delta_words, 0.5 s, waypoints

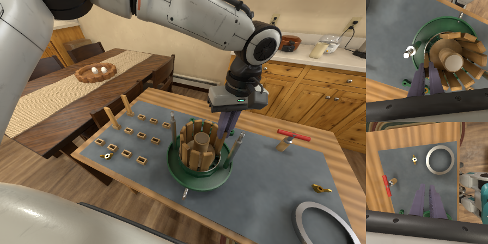R 406 207 118, 0 100 0, -62 0 -79, 12. L 131 325 262, 0 100 0, -99 0 -12, 10. Base. Head 17 46. Camera 520, 0 72 70, 100 0 0

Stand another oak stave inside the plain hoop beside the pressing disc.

R right 0 tipnear 1 L down 12 away 1 cw 1 close 10
